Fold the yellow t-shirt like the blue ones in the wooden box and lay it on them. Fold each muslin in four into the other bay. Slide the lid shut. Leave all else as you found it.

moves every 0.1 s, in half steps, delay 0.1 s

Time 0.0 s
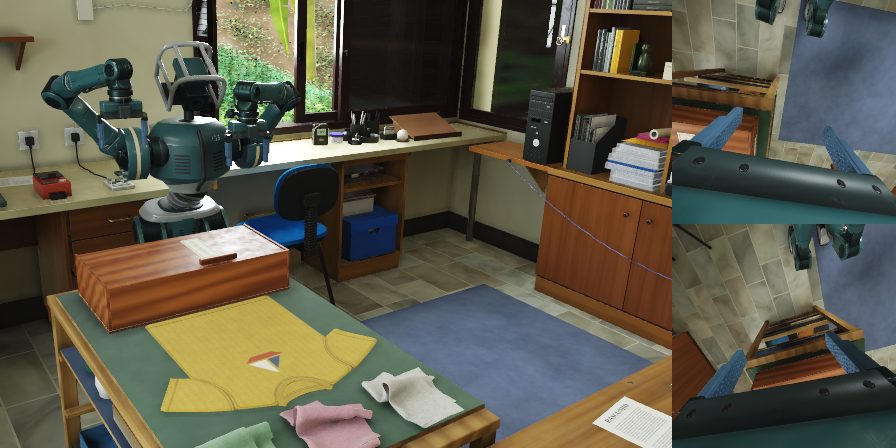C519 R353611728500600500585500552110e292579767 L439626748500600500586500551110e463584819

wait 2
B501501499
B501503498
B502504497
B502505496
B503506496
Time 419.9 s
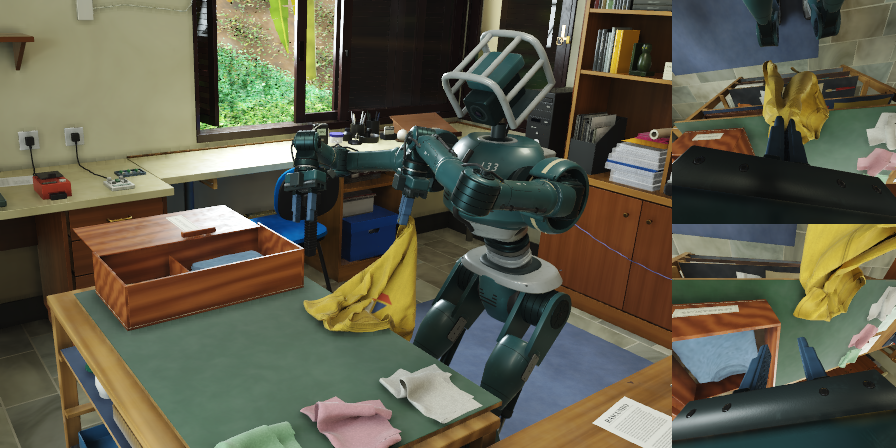C519 R487645670499589454578472444038e508625761 L550638652483598495526500404003e579596583

R511486465506496505500e478476464
R509486469508498506500e480472468
R506488474507498508500e484470474
R505486478509498509500e485470472
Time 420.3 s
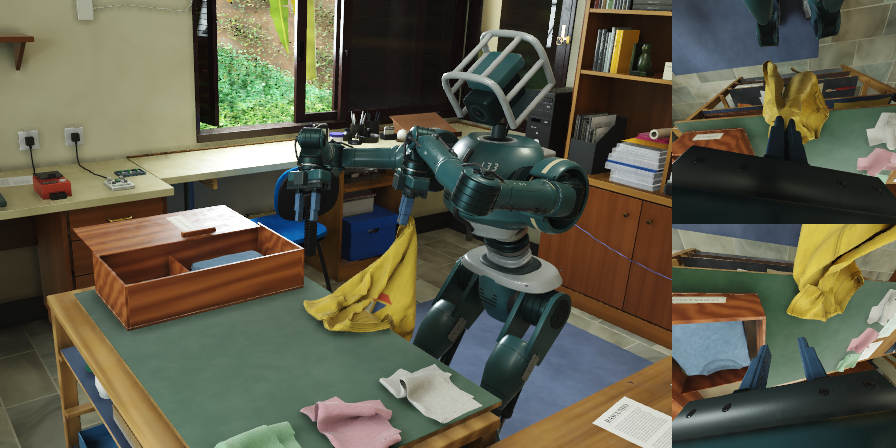C519 R489642661496591460581479444038e502618752 L550638652483598495526500404003e579596583

R504486479509498509500e487470473
R503486481506498510500e490468479
R502488487506500510500e492470485
R501488489507500508500e496472482
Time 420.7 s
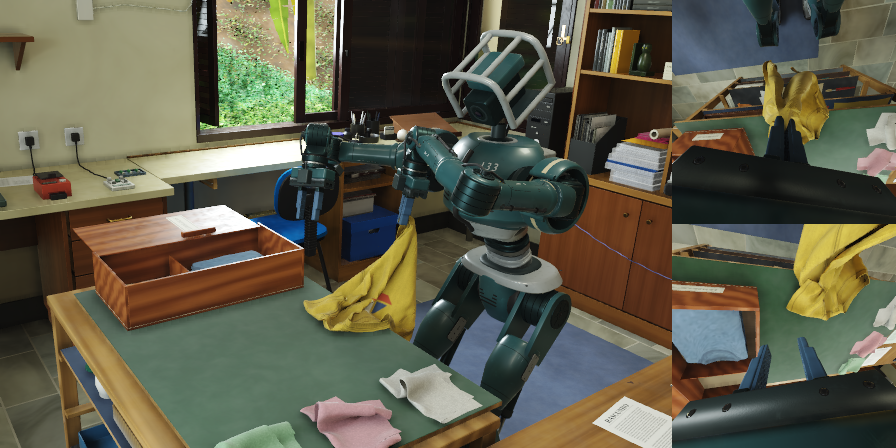C519 R490639657490593465582488445038e500611747 L550638652483598495526500404003e579596583

R498488490507500508500e495474484
R496490494505502507500e497474487
R498490495505502507500e497478487
R499492497504502506500e499482493
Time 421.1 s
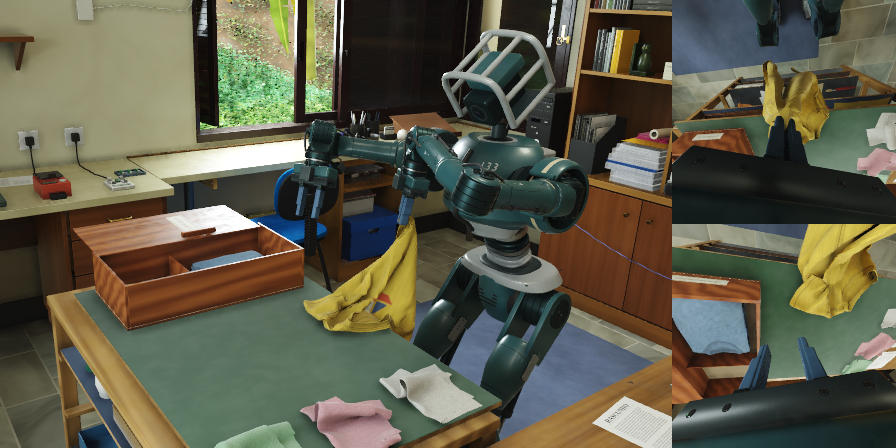C519 R489637655484594469582496443038e499606744 L550638652483598495526500404003e579596583

R499494497503500504500e500484496
R498496499503500504500
R498496499
hold
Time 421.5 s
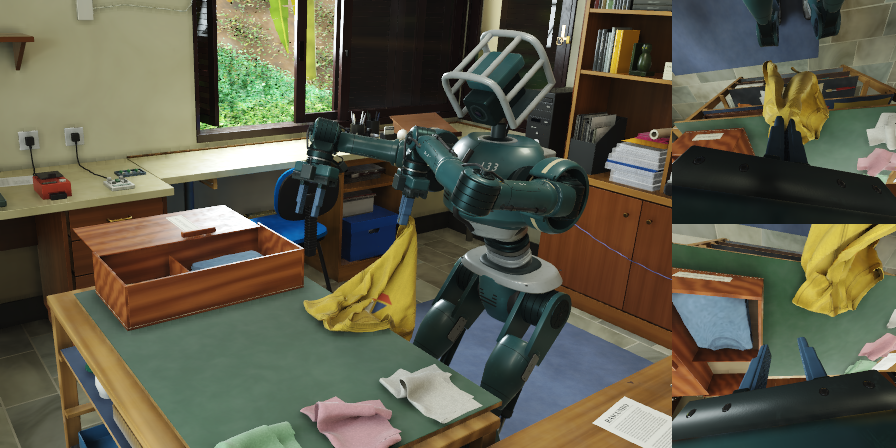C519 R489636655481594472582500443038e499603743 L550638652483598495526500404003e579596583

hold
hold
hold
R501502494503506499500
R502504487503512499503
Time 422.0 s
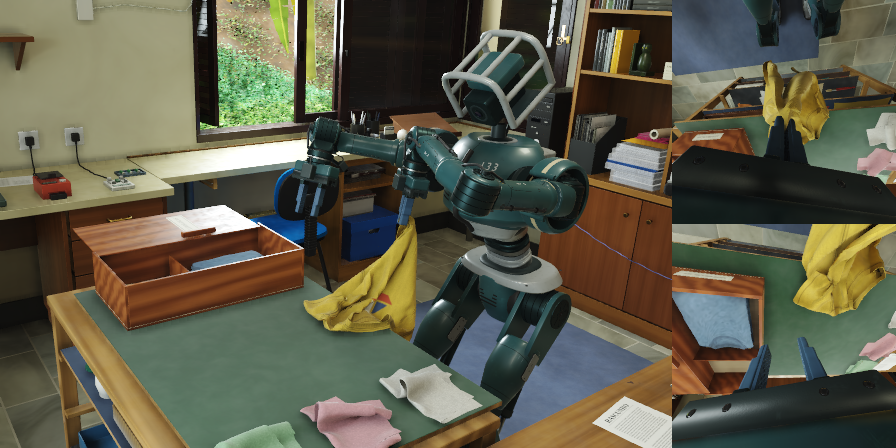C519 R489636655480594473581500442038e499603742 L550638652483598495526500404003e579596583

R504506479504520497500 L500500500
R505508473504526496500
R506512470504530496500
R505514467504532496500
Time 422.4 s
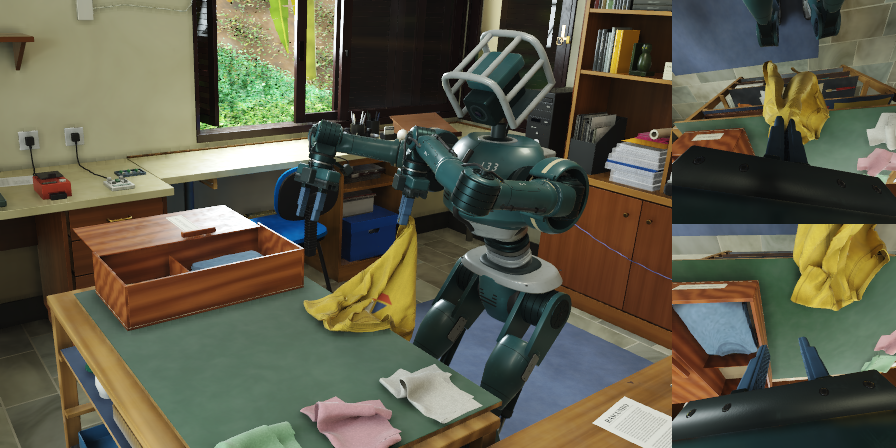C519 R490637650479595478572500430041e498602736 L550638652483598495526500404003e579596583

R506516465505534494500
R508516466504534493504e498490447
R508518466504534493500
R508516466504534493500
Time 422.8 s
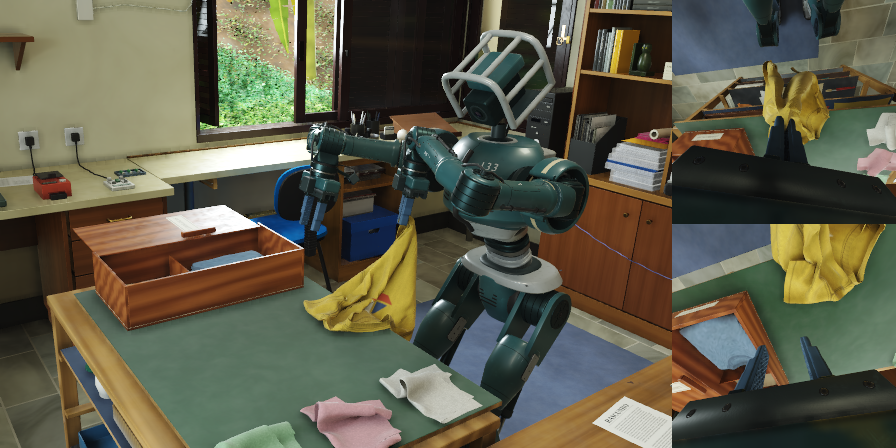C519 R491640643479597487552500414045e496601724 L550638652483598495526500404003e579596583

R507518468504534493500
R507518468501534494503
R509520469501534494500
R509522469501534494500
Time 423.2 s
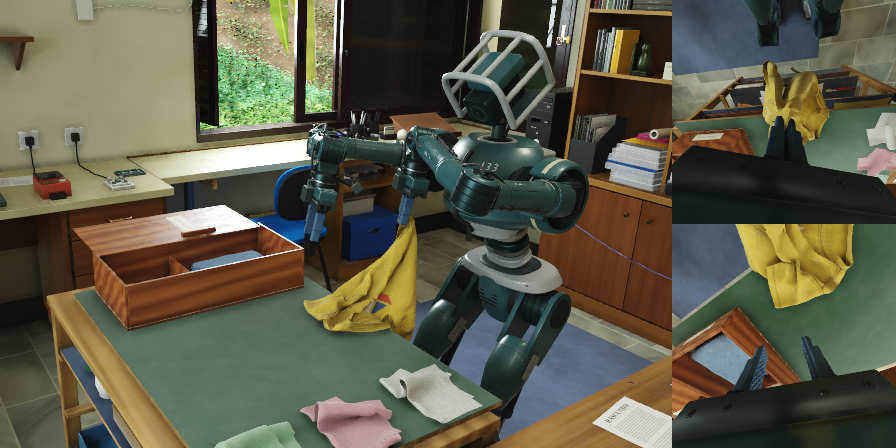C519 R493644636481598495528500404048e497601713 L550638652483598495526500404003e579596583

R509522469501534494500
R511522470499534493503
R511522470499534493500
R511522470499534493500
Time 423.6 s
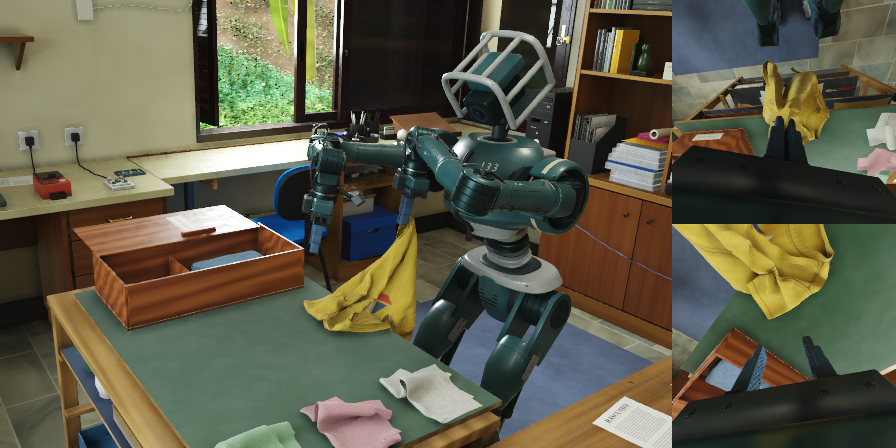C519 R495649629486599500502500400051e498603704 L550638652483598495526500404003e579596583

R510524471499534493500
R512526472498534495503e509506469
R512528472496534494500
R513528471496534494500
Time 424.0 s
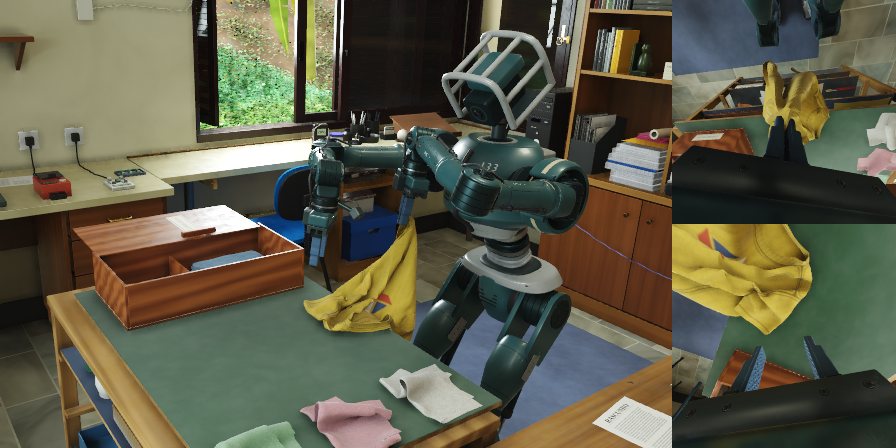C519 R498654623491600503476500403054e500606697 L550638652483598495526500404003e579596583

R512532472496534494500
R512532472496534494503
R512532472496534494500
R511532474497534496500
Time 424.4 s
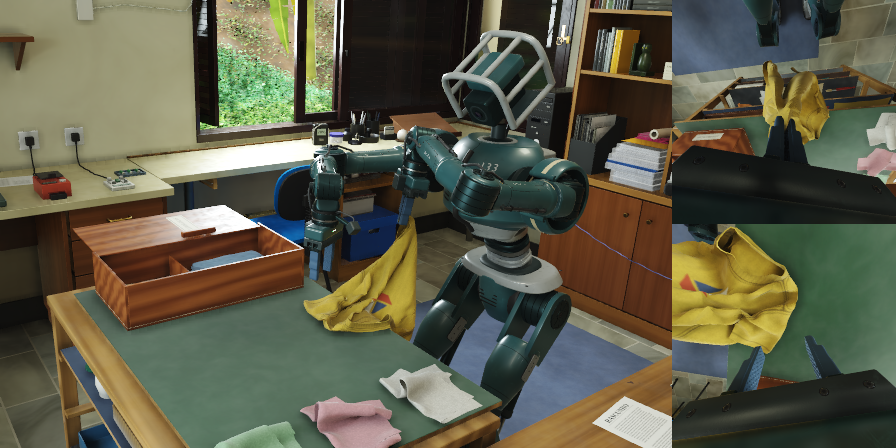C519 R500661617496600502452500412057e502610691 L550638652483598495526500404003e579596583

R512532477497532496500
R511528479496528496500
R508522484496522498500
R506516488498516499503
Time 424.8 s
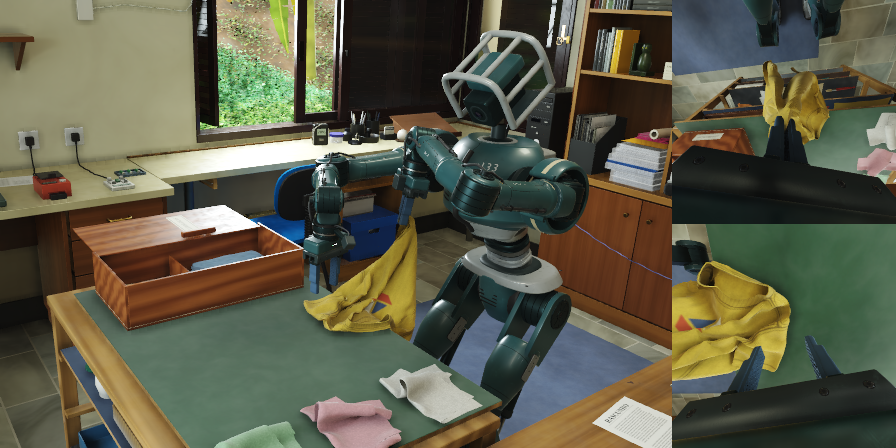C519 R502668612500600501433500425057e504614686 L550638652483598495526500404003e579596583

R504510493498508499500
hold
hold
hold
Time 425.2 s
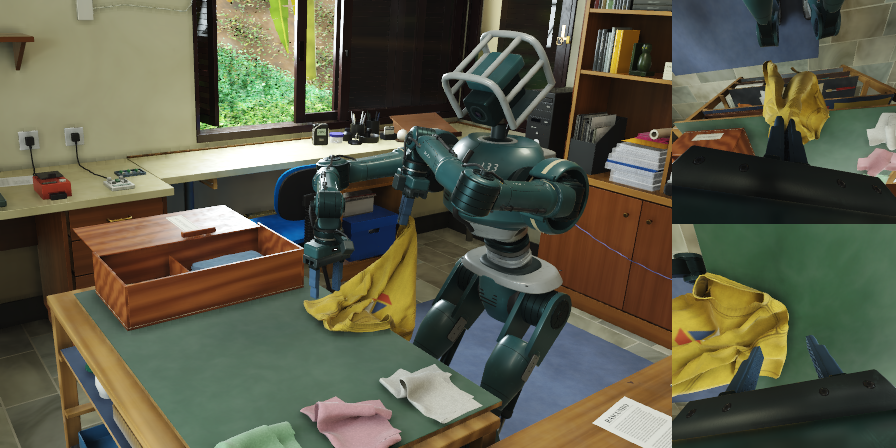C519 R503669610500600500429500429060e505615685 L550638652483598495526500404003e579596583

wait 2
R500506500500502500497
R502514501500504500494
R504524502500504500500
R504530502500506500500e500506500
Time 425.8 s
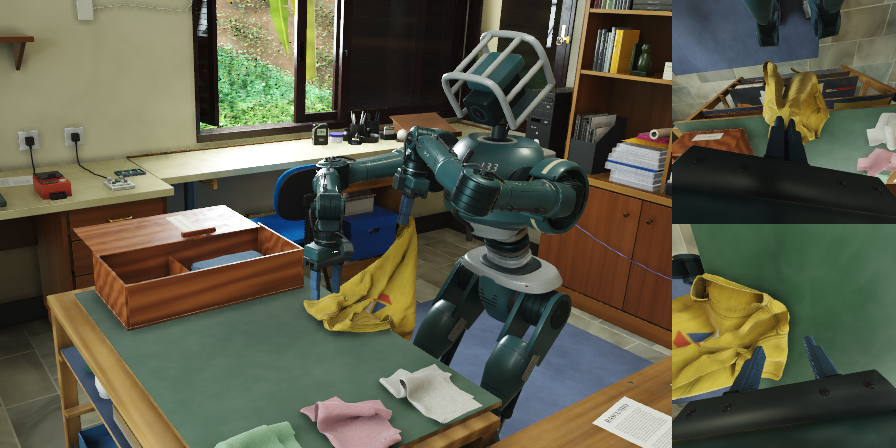C519 R503671611500600500428500430054e505616685 L550638652483598495526500404003e579596583

R504536502500506500500e501510498
R504538500500506500500
R504542502500506500500
R500540500500504500497
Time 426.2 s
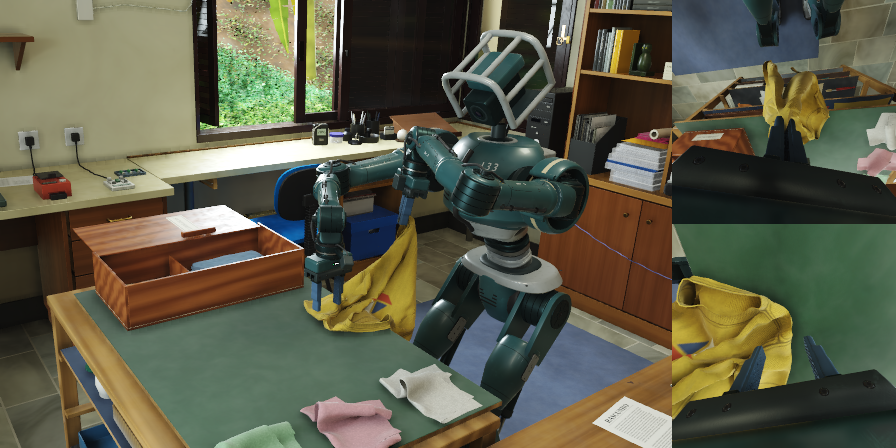C519 R504679611500600500425500434054e505619686 L550638652483598495526500404003e579596583

R500538500
R502532501500502500500
R502526501
R500518500
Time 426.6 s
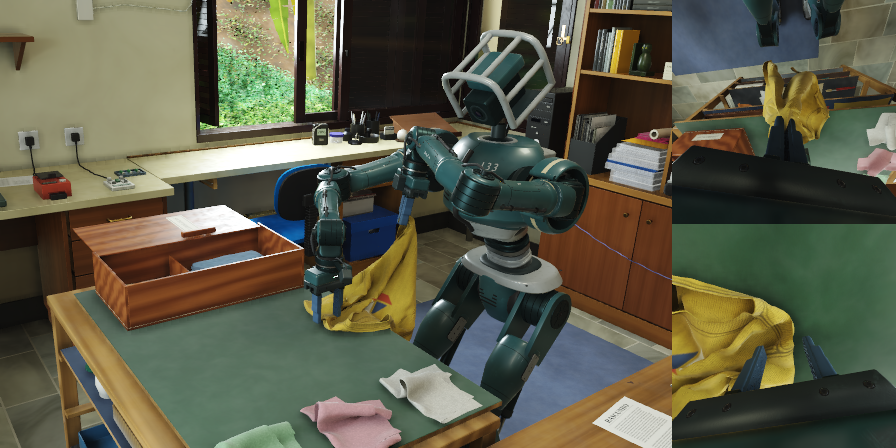C519 R505687611500600501424500435051e506623685 L550638652483598495526500404003e579596583

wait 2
R500500500
hold
R500502500500500500492
hold
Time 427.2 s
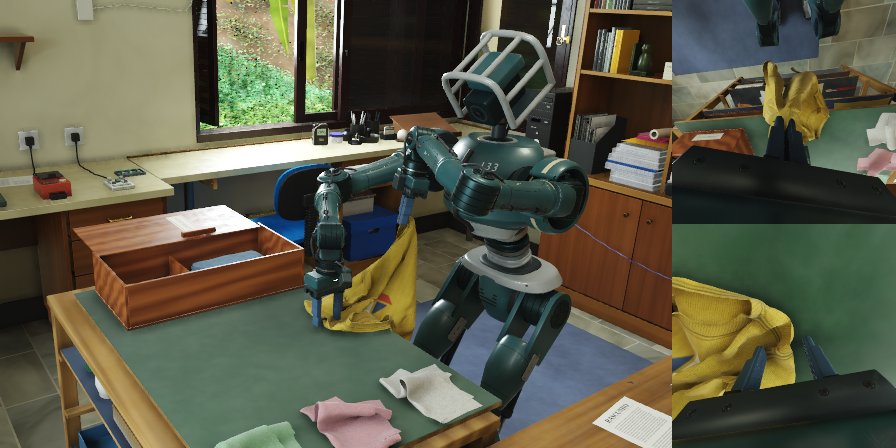C519 R504689611500600500424500435051e506625685 L550638652483598495526500404003e579596583

R500500500
hold
R500500500500500500491
R500500500
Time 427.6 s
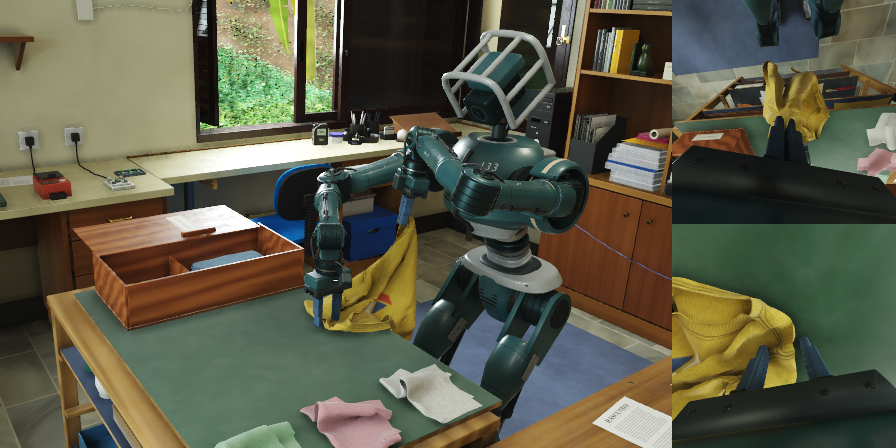C519 R504689611500600500424500435039e506625685 L550638652483598495526500404003e579596583

R500500500500500500490
hold
hold
hold
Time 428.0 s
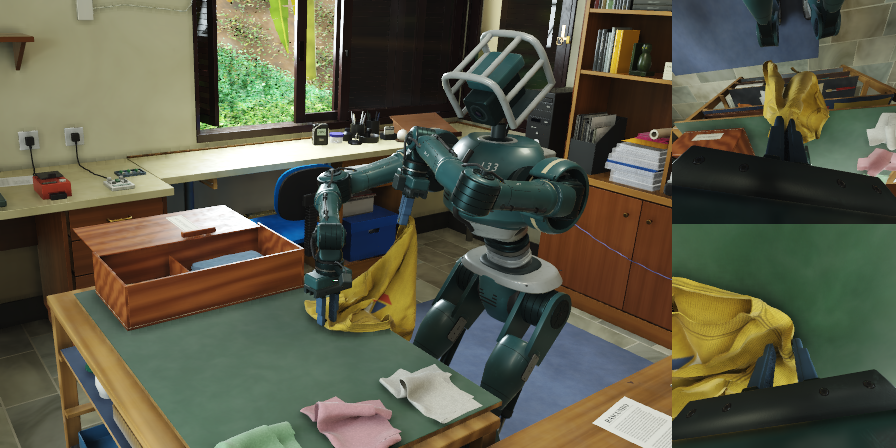C519 R505689611500600500424500435025e506625685 L550638652483598495526500404003e579596583

R500500500500500500490
R500500500500500500490
hold
hold
R500500500500500500494
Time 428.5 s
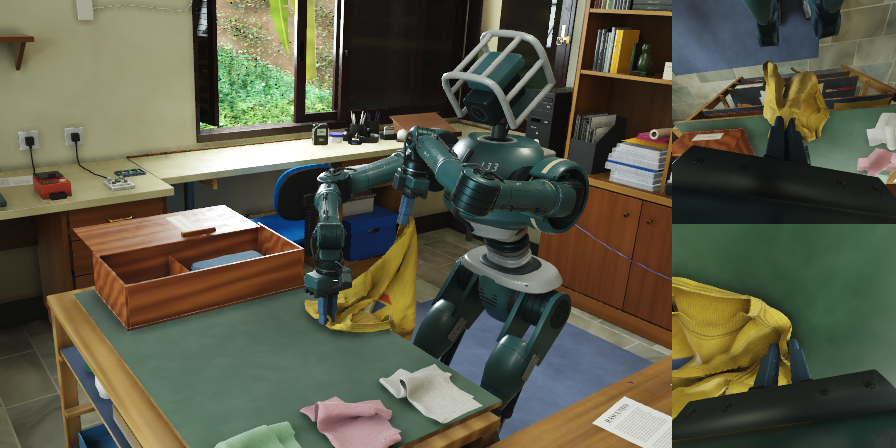C519 R505689611500600500424500435015e506625685 L550638652483598495526500404003e579596583

hold
hold
hold
R500500500500500500495
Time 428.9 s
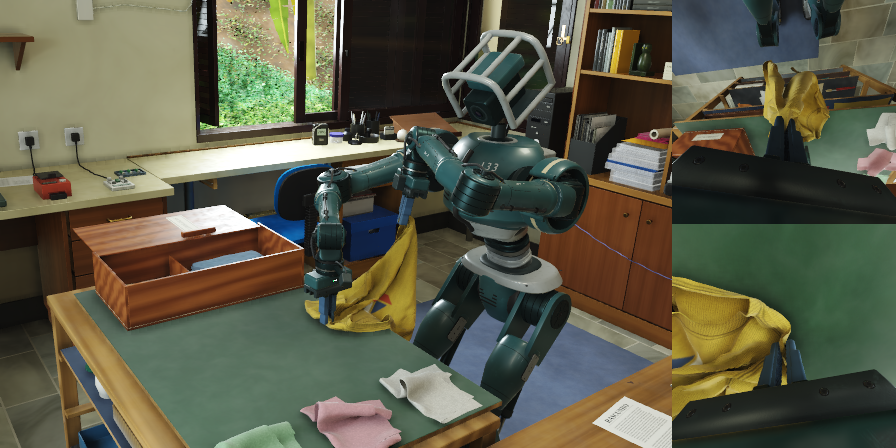C519 R505689611500600500424500435008e506625685 L550638652483598495526500404003e579596583

hold
hold
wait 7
R498498499
R498494499
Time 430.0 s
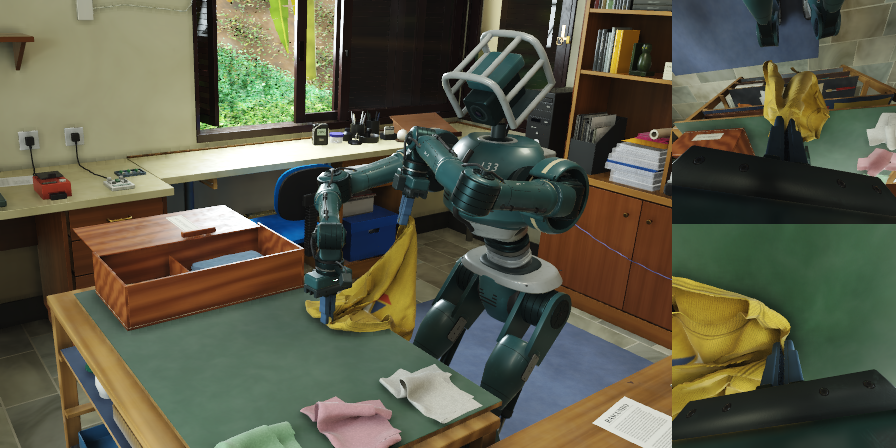C519 R505689611500600501424500435003e506625685 L550638652483598495526500404003e579596583

R498490499
R496488498
R496488498
R499488497
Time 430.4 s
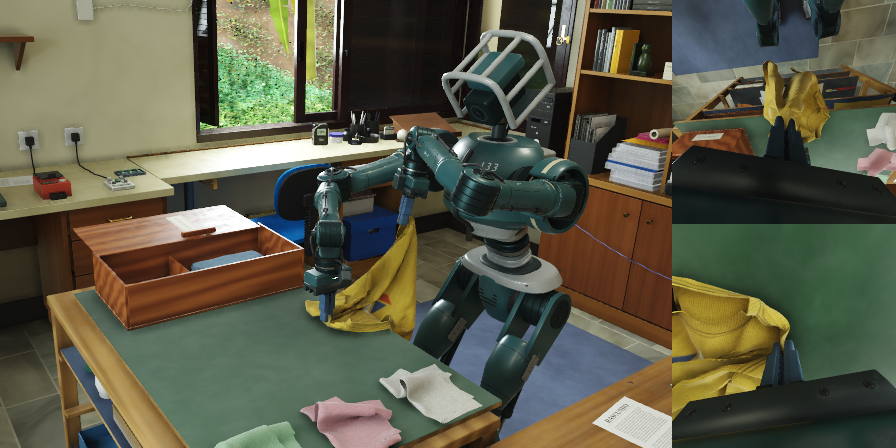C519 R504687611500600501424500435003e506624685 L550638652483598495526500404003e579596583

R499488497
R497488496
R498490499
hold
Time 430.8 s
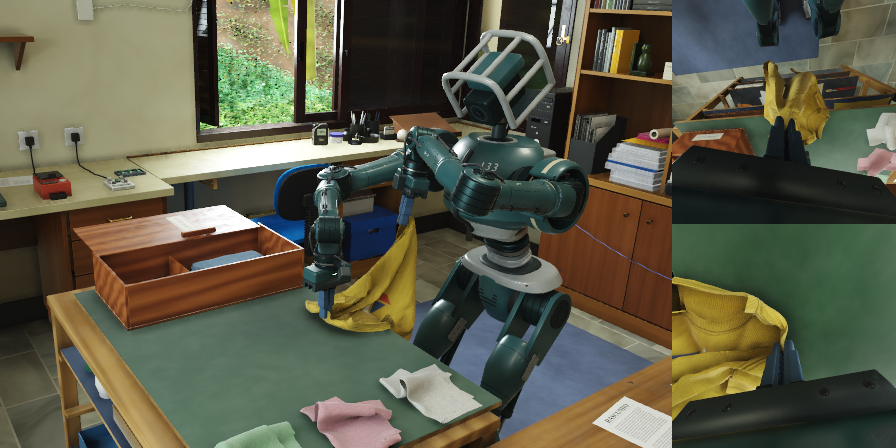C519 R504684610500600500424500435003e506623685 L550638652483598495526500404003e579596583

hold
hold
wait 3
B507500500
B520500500
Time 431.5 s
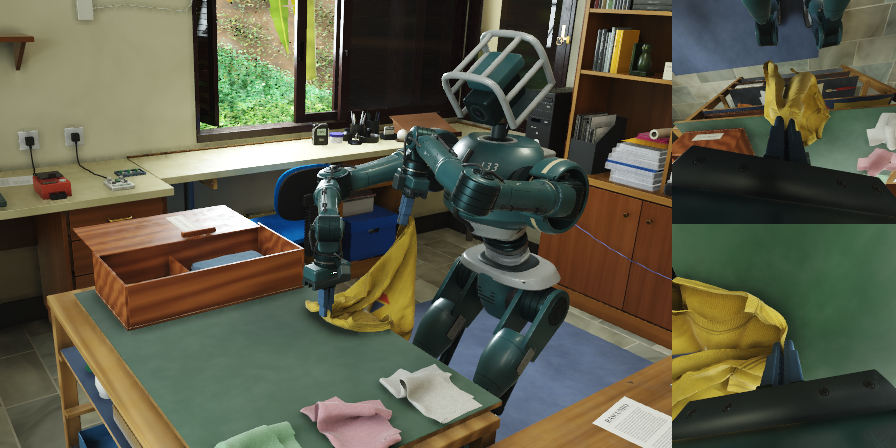C519 R504684610500600500424500435003e506622685 L550638652483598495526500404003e579596583

B536500500
R495504497 B548500499
B554500499
B553500499
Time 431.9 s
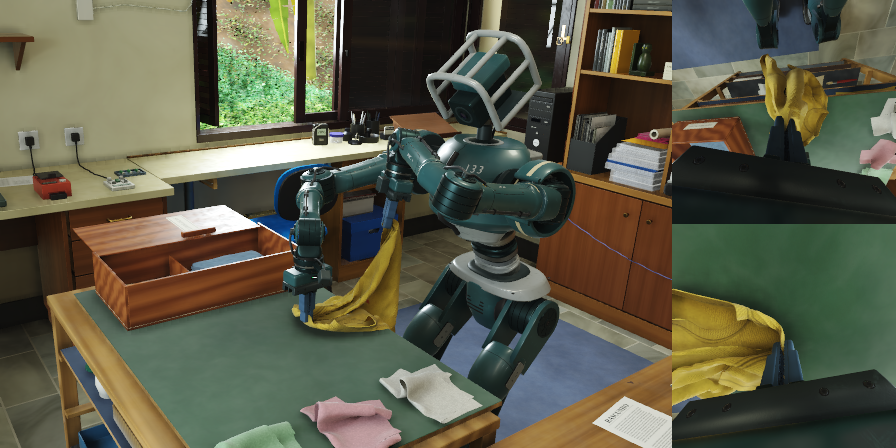C519 R490684601500600501424500436003e495622677 L536638642483598495526500403003e568596575

B545500500
B533500500
B517500500
hold
